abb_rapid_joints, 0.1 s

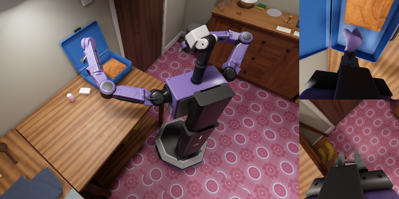R joints 120 54 79 125 -65 -91 96, 479 -138 164, 46 10 -88, 8 -99 -7, 31. L joints 133 69 60 72 -51 -114 -19, 536 569 209, 21 14 -97, -80 -55 -25, 9. Torso joints 605. Base. Camera -470 455 1085, 53 -16 -83, -34 -94 -3
T_ROB_R: MoveAbsJ [119.6,53.6,78.9,124.8,-65.3,-91.1,95.7], vmax, fine, tool0;
T_ROB_R: g_MoveTo 31.3;
T_ROB_L: MoveAbsJ [133.4,69.3,60.3,71.5,-50.6,-114.1,-19.3], vmax, fine, tool0;
T_ROB_L: g_MoveTo 9.0;
Set_torso [605.4];
Set_base [0.0,0.0,0.0];

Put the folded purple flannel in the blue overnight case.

T_ROB_R: MoveAbsJ [119.7,53.6,78.9,124.8,-65.1,-91.2,95.7], vmax, fine, tool0;
T_ROB_L: MoveAbsJ [128.6,65.7,60.7,64.1,-55.0,-105.1,-27.3], vmax, fine, tool0;
T_ROB_L: g_MoveTo 4.4;
